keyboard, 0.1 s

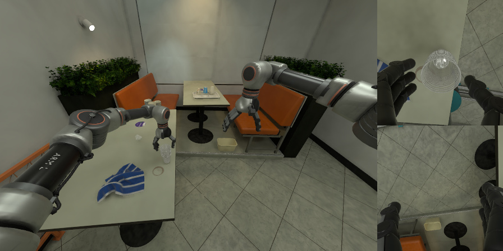R 241 314 484, 0 100 0, -99 0 13, 126, tips 0 -75 145, 23 74 147, 0 74 147, -23 74 147. L -150 537 606, -2 100 0, 100 2 6, 79, tips 0 49 145, 23 -47 147, 0 -48 147, -23 -47 147. Base. Camera 677, 0 53 85, 100 0 0

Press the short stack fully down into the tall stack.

L> f5 x1
